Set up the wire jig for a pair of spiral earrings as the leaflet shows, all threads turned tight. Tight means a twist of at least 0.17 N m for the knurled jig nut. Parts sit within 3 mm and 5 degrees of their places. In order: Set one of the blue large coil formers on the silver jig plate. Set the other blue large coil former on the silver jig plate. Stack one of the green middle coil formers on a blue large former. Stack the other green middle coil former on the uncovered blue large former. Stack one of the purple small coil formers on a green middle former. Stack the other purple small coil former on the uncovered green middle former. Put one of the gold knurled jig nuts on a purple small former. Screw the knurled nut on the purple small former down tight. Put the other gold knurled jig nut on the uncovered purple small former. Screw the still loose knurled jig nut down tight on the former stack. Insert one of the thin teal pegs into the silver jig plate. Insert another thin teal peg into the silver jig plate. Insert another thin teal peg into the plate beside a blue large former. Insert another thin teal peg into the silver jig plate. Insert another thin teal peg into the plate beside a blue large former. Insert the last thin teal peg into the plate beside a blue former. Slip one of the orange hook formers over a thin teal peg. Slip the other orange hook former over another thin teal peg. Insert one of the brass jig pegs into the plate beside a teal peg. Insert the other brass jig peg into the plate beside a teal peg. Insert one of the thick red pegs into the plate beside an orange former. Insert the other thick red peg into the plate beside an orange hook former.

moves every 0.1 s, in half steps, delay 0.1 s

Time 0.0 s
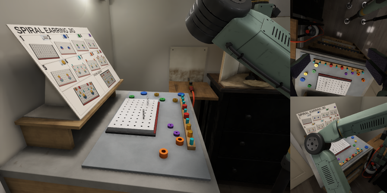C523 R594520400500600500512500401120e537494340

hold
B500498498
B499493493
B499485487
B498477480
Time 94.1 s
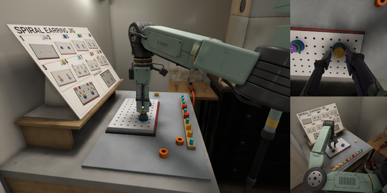C523 R499564384500600500493500400037e556522315

R520478583500468500500
R520488593500464500500
R522496594500464500500e467470551
R522500594500464500500e468470555
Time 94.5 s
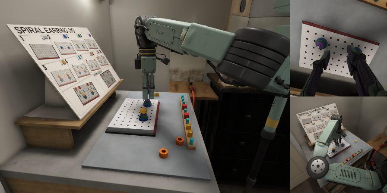C523 R504560404500600499520499402040e548513327

R523504593502462499500e468474558
R523508596503462500500
R522512594501462502500
R522514594500462500500e459512569
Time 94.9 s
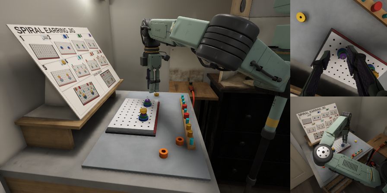C523 R509561425500600500547500412040e541508341

R523518593502462499500e459522569
R522524591503464500500
R521528587501464502500
R517532577500462500500
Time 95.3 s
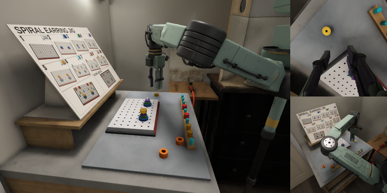C523 R514566444500600500569500427040e534510356

R513538562500462500500
R509540542501464502500
R507534523501472502500
R503524510503482500500
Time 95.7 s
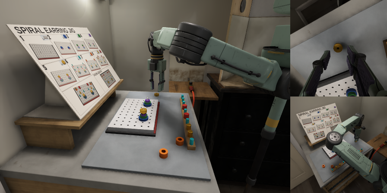C523 R516574454500600499585500448040e532511366

R500514503
R500506500500498500500
R500500500
R500498500500500500500
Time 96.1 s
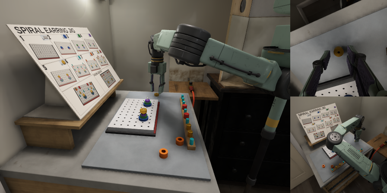C523 R516576455500600500587500451040e531512366

hold
hold
R500516500
R500532500
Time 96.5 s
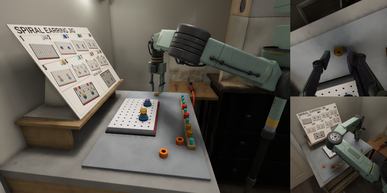C523 R516576455500600500587500451040e531512366

R500532500
R500518500
R500508500
hold
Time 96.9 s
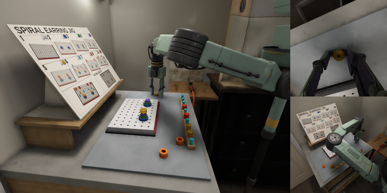C523 R516582455500600500587500451040e530514366

hold
R500498500500500500460
hold
hold
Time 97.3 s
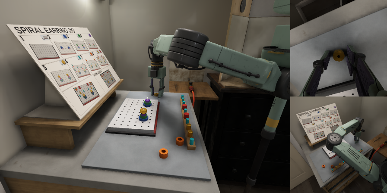C523 R516582455500600500587500451036e530514366

hold
hold
hold
hold
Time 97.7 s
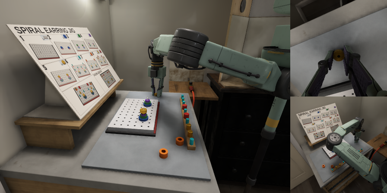C523 R516582455500600500587500451023e530514366

hold
hold
hold
R500492500
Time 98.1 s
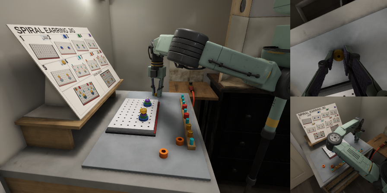C523 R516582455500600500587500451022e530514366

R499480498500498500500
R499468496500488500500
R498460491500476500500e504494492
R493454480500468500500e503502482
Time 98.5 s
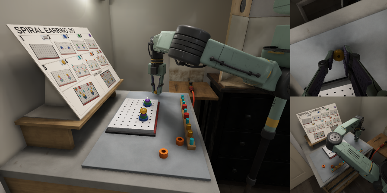C523 R516575454500600500591500459022e531512365

R489454465500466500500e510492471
R484458453500464500500
R483464446500464500500
R481472440499464498500e513506453
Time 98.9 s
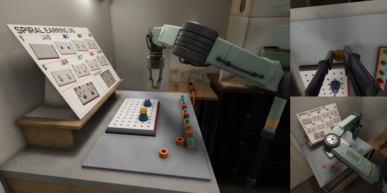C523 R513566445500600500599500484022e534509357

R480478436499464498500e510518450
R477484433499462498500e516508450
R480488436498464501500
R481490437498464501500
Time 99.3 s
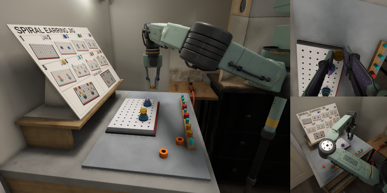C523 R509563432500600500600499508022e536512348

R481494437500464500500
R482500445500464500500
R484502453500464500500
R488504463499464498500
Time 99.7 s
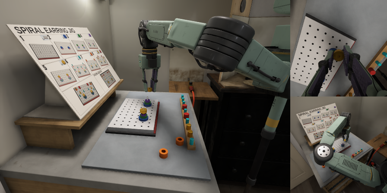C523 R504562419500600500592500538022e543510337

R490506469499466498500
R493510477498472501500
R497510487498482501500
R499506496500492500500
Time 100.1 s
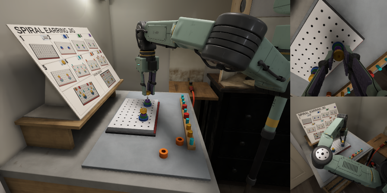C523 R503564414500600500583500556022e545509334

hold
hold
hold
R500502500
R500506500
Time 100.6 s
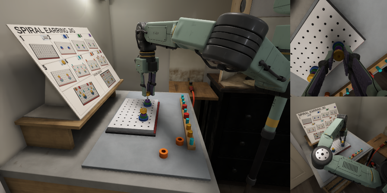C523 R503564414500600500582500557022e545509334

R500508500
R500508500
R500508500
R500506500
